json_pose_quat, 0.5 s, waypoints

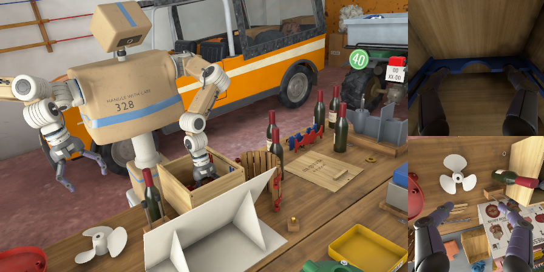R 373 -300 291, 6 21 -98, 15 97 22, 86, tips 0 -51 146, 0 51 147. L 447 80 54, 27 -1 -96, 2 100 0, 111, tips 0 64 146, 0 -63 147. Base. Camera 1227 -341 730, -80 44 -42, 53 84 -14
{"right": {"position": [0.373, -0.300, 0.291], "rotation": [0.020, 0.076, 0.991, 0.107], "gripper": 0.086, "thumb": [0.000, -0.051, 0.146], "index": [0.000, 0.051, 0.147]}, "left": {"position": [0.447, 0.080, 0.054], "rotation": [0.135, 0.009, 0.991, -0.003], "gripper": 0.111, "thumb": [0.000, 0.064, 0.146], "index": [0.000, -0.063, 0.147]}, "base": [0.000, 0.000, 0.000]}

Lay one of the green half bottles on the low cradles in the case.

{"right": {"position": [0.373, -0.301, 0.291], "thumb": [0.000, -0.052, 0.146], "index": [0.000, 0.051, 0.146]}, "left": {"position": [0.446, 0.080, 0.081], "rotation": [0.137, 0.005, 0.991, -0.006], "gripper": 0.110, "thumb": [0.000, 0.063, 0.146]}}
